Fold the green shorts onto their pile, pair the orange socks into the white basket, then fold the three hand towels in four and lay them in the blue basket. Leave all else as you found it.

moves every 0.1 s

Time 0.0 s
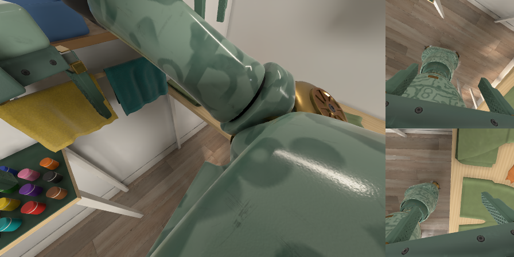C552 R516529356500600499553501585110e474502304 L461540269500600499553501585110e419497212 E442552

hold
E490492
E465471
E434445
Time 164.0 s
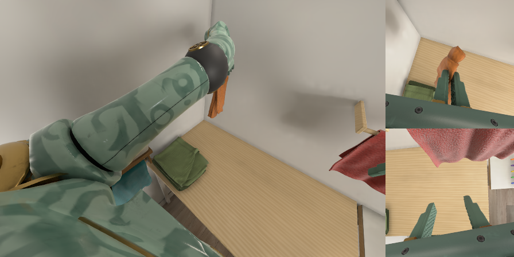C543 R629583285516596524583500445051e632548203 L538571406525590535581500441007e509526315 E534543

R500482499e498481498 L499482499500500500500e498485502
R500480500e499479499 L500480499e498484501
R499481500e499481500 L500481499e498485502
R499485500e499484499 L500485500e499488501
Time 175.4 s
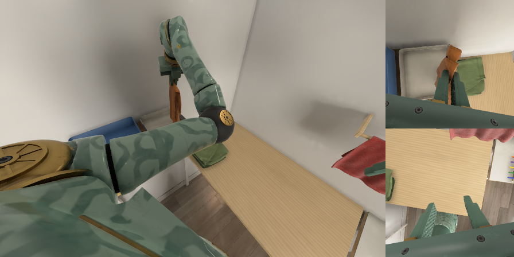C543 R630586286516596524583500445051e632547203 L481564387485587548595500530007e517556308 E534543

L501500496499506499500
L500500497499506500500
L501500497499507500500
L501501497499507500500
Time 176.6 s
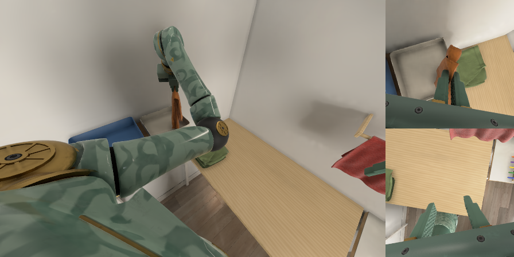C543 R630586286516596524583500445051e632547203 L482570384495588548599500511007e515563307 E534543

L499522498e493524497
L498520498e492523497
L498518498e491521498
L496515498e490519499
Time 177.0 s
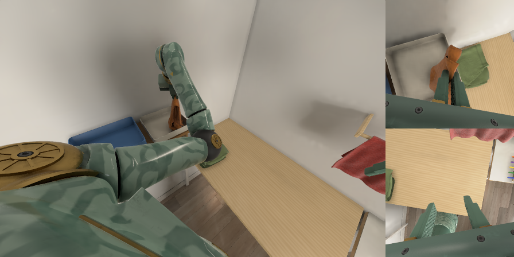C543 R630586286516596524583500445051e632547203 L482579384495588548599500511007e512573306 E534543

L493514498e490517500
L490514498e492514500
L488514498e493511499
L486512498e493510500
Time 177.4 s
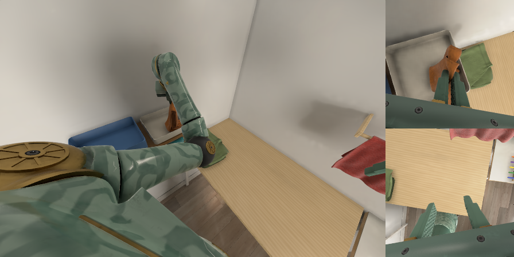C543 R630586286516596524583500445051e632547203 L477585383495588548599500511007e508580306 E534543

L486512497
L485513497
L484512497
L483512497
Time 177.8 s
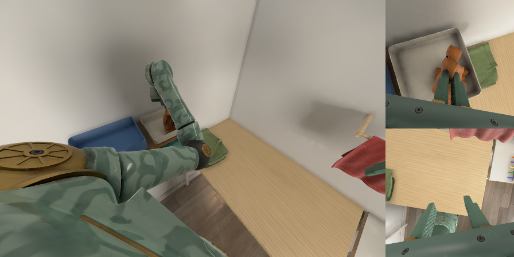C543 R630586286516596524583500445051e632547203 L472590382495588548599500511007e505584305 E534543

L484512498
L485512498
L486513497
L486512497499500499500
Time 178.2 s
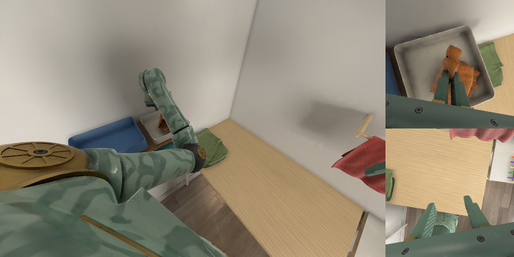C543 R630586286516596524583500445051e632547203 L464596381495588548599500511007e502588305 E534543

L487512498498500499500
L487512498
L487513498499500500500
L487512498499500500500
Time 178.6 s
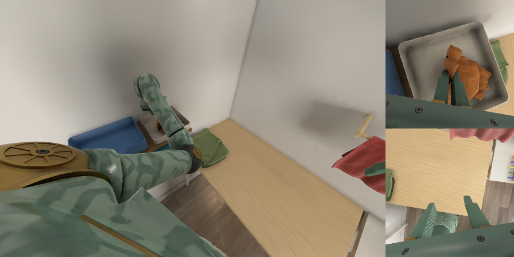C543 R630586286516596524583500445051e632547203 L460601380495589546599500511007e499590306 E534543

L486512498498500500500
L487512499498500500500
L487512499
L486513498498500500500
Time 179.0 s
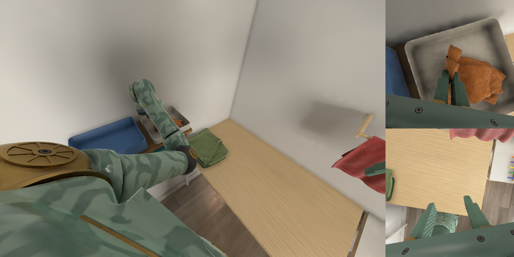C543 R630586286516596524583500445051e632547203 L453607380495590544599500511007e496593306 E534543

L487512498
L488511499499500499500
L488510499499500500500
L490509499499500500500
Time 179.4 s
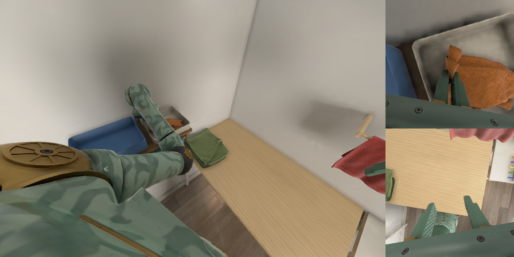C543 R630586286516596524583500445051e632547203 L448612380495591542599500511007e492595307 E534543

L492507499
L494505499499500500500
L495504499
hold
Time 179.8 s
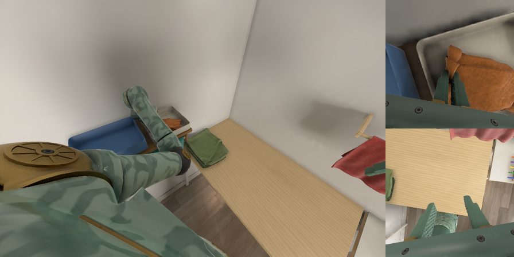C543 R630586286516596524583500445051e632547203 L446614379495591541599500511007e490596307 E534543

hold
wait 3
L502501500e497503498
L504503501
L505505501
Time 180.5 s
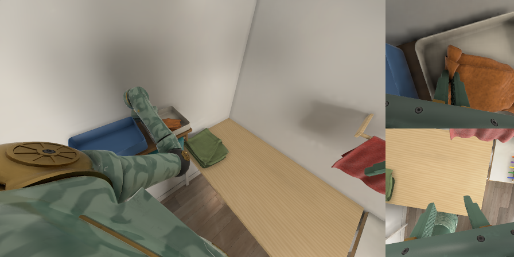C543 R630586286516596524583500445051e632547203 L446615380495591541599500511007e489597307 E534543

L506505501
L506504501
L505504501
L503503500
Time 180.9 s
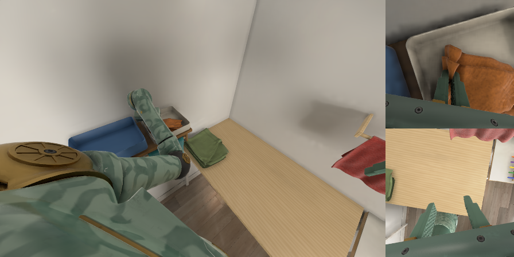C543 R630586286516596524583500445051e632547203 L449617380495591541599500511007e490598305 E534543

hold
hold
hold
L500500500500500500523
hold
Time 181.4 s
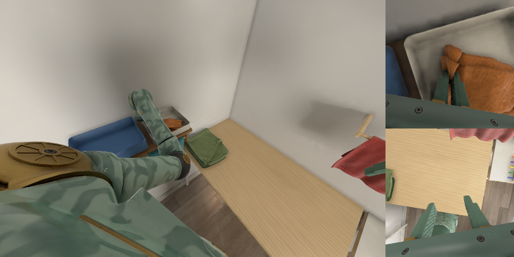C543 R630586286516596524583500445051e632547203 L449617380495591541599500511007e490598305 E534543

hold
hold
hold
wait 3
L499497498
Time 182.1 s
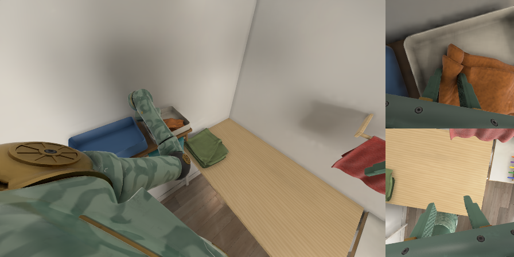C543 R630586286516596524583500445051e632547203 L449617380495591541599500511030e490598305 E534543

L499493496
L500488495
L501484494
L502480492
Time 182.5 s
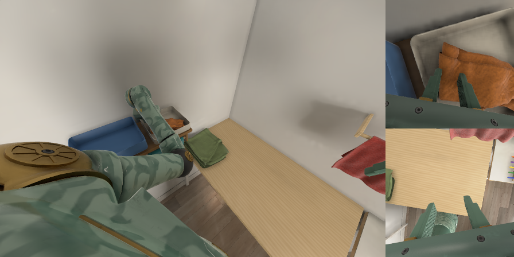C543 R630586286516596524583500445051e632547203 L449612378495591541599500511030e492596306 E534543

L503478491
L504477491
L506476491501500500500
L509475491
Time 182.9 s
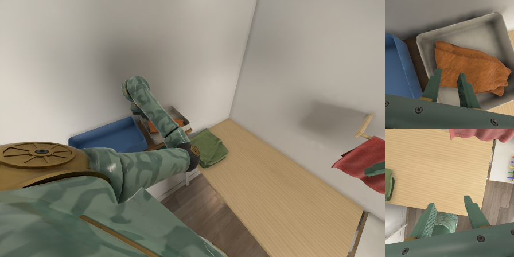C543 R630586286516596524583500445051e632547203 L452602374495591542599500511030e498590307 E534543

L511475492502501500500
L513476493
L515477493502500500500
L518478494
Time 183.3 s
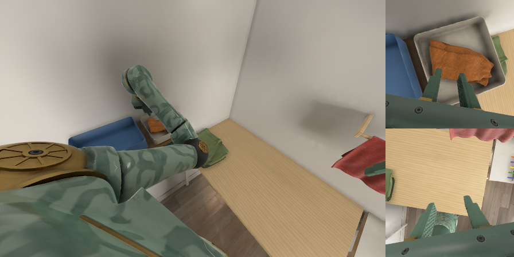C543 R630586286516596524583500445051e632547203 L458591371496589545599500511030e504584307 E534543

L519479495502500501500
L520479496
L520482496501500500500e511493493
L518485497501500500500
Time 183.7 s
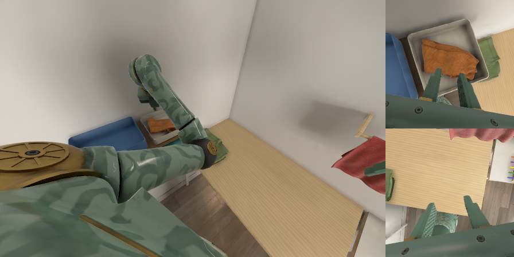C543 R630586286516596524583500445051e632547203 L465584369495588546599500511030e509580304 E534543

L515488498501500500500
L512491499501500500500
L509494499501500500500
L505497499
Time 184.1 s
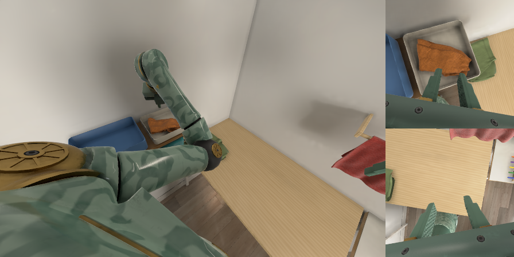C543 R630586286516596524583500445051e632547203 L471580368495588548599500511030e512578302 E534543

hold
hold
L499500500
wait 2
B501498498
